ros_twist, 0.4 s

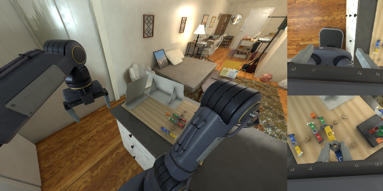R 119 -626 193, 60 -19 -78, -31 -95 0, 26. L 374 -52 407, 0 0 -100, 0 -100 0, 110. Base. Camera 40 -54 701, 62 -47 -62, -60 -80 0

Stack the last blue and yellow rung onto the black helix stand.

right_twist: {linear: {x: 0.052, y: -0.161, z: 0.211}, angular: {x: 0.00, y: 0.01, z: -0.68}}
right_gripper: {position: 0.000}
left_twist: {linear: {x: 0.000, y: 0.000, z: 0.000}, angular: {x: 0.00, y: 0.00, z: 0.00}}
left_gripper: {position: 0.110}
cmd_vel: {linear: {x: 0.000, y: 0.000}, angular: {z: 0.000}}
